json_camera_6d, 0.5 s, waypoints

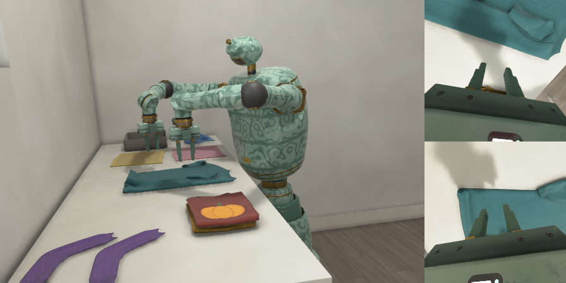R -269 29 1638, 6 97 23, 91 -15 39, 33. L -98 61 1382, 6 98 21, 97 -10 23, 38. Base. Camera 1282, -6 -97 -22
{"right": {"position": [-0.269, 0.029, 1.638], "rotation": [-0.411, -0.183, 0.893, 0.910, -0.149, 0.388], "gripper": 0.033}, "left": {"position": [-0.098, 0.061, 1.382], "rotation": [-0.242, -0.189, 0.952, 0.969, -0.105, 0.226], "gripper": 0.038}, "base": [0.000, 0.000, 0.000]}

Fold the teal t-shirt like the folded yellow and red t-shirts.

{"right": {"position": [-0.318, 0.046, 1.649], "rotation": [-0.850, -0.067, 0.522, 0.522, -0.227, 0.822], "gripper": 0.033}, "left": {"position": [-0.061, 0.037, 1.484], "rotation": [-0.758, -0.095, 0.645, 0.650, -0.199, 0.734], "gripper": 0.038}, "base": [0.000, 0.000, 0.000]}
